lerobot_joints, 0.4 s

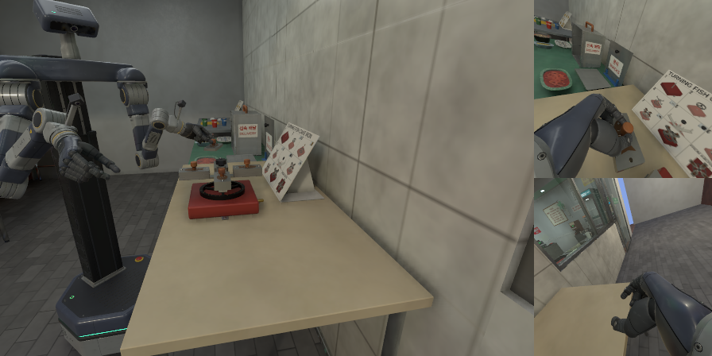R joints 41 40 -45 101 11 -67 88, 637 -240 242, 65 49 -58, 60 -80 0, 23, tips 15 21 125, 15 74 126, 6 44 74, -10 40 66, -21 39 60. L joints -13 12 -1 119 -64 -102 117, 443 327 207, 74 35 -57, 42 -91 0, 8, tips 15 -30 124, 15 -62 125, 6 -45 63, -10 -42 56, -22 -42 51. Torso joints 579. Base. Camera 1301 -565 443, -50 80 -33, 85 53 0
{"right_j1.pos": 41.2, "right_j2.pos": 39.7, "right_j3.pos": -45.2, "right_j4.pos": 101.0, "right_j5.pos": 11.0, "right_j6.pos": -67.1, "right_j7.pos": 87.8, "right_grip.pos": 24, "right_thumb_x.pos": 14.7, "right_thumb_y.pos": 20.7, "right_thumb_z.pos": 124.6, "right_index_x.pos": 15.1, "right_index_y.pos": 73.7, "right_index_z.pos": 125.7, "right_middle_x.pos": 6.1, "right_middle_y.pos": 43.6, "right_middle_z.pos": 73.8, "right_ring_x.pos": -9.7, "right_ring_y.pos": 40.2, "right_ring_z.pos": 65.7, "right_little_x.pos": -21.4, "right_little_y.pos": 39.0, "right_little_z.pos": 59.7, "left_j1.pos": -13.3, "left_j2.pos": 11.9, "left_j3.pos": -0.5, "left_j4.pos": 119.3, "left_j5.pos": -63.8, "left_j6.pos": -101.5, "left_j7.pos": 116.5, "left_grip.pos": 9, "left_thumb_x.pos": 14.8, "left_thumb_y.pos": -30.4, "left_thumb_z.pos": 123.6, "left_index_x.pos": 15.3, "left_index_y.pos": -62.5, "left_index_z.pos": 124.9, "left_middle_x.pos": 6.4, "left_middle_y.pos": -44.9, "left_middle_z.pos": 63.1, "left_ring_x.pos": -9.7, "left_ring_y.pos": -42.1, "left_ring_z.pos": 56.1, "left_little_x.pos": -21.9, "left_little_y.pos": -42.1, "left_little_z.pos": 50.9, "t1.pos": 579.2, "forward.pos": 0.0, "left.pos": 0.0, "turn_left.pos": 0.0}

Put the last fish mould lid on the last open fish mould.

{"right_j1.pos": 41.3, "right_j2.pos": 39.7, "right_j3.pos": -45.2, "right_j4.pos": 101.2, "right_j5.pos": 11.1, "right_j6.pos": -67.2, "right_j7.pos": 87.7, "right_grip.pos": 24, "right_thumb_x.pos": 14.6, "right_thumb_y.pos": 20.8, "right_thumb_z.pos": 124.6, "right_index_x.pos": 15.0, "right_index_y.pos": 73.4, "right_index_z.pos": 125.7, "right_middle_x.pos": 6.0, "right_middle_y.pos": 43.7, "right_middle_z.pos": 74.1, "right_ring_x.pos": -9.8, "right_ring_y.pos": 40.1, "right_ring_z.pos": 65.4, "right_little_x.pos": -20.7, "right_little_y.pos": 38.8, "right_little_z.pos": 59.0, "left_j1.pos": -31.1, "left_j2.pos": 28.8, "left_j3.pos": 5.1, "left_j4.pos": 95.4, "left_j5.pos": -75.9, "left_j6.pos": -115.4, "left_j7.pos": 130.4, "left_grip.pos": 0, "left_thumb_x.pos": 17.3, "left_thumb_y.pos": -49.4, "left_thumb_z.pos": 117.6, "left_index_x.pos": 18.5, "left_index_y.pos": -43.2, "left_index_z.pos": 117.6, "left_middle_x.pos": 6.4, "left_middle_y.pos": -44.9, "left_middle_z.pos": 63.0, "left_ring_x.pos": -10.6, "left_ring_y.pos": -42.0, "left_ring_z.pos": 55.9, "left_little_x.pos": -21.5, "left_little_y.pos": -42.1, "left_little_z.pos": 50.7, "t1.pos": 578.9, "forward.pos": 0.1, "left.pos": -0.2, "turn_left.pos": 0.0}
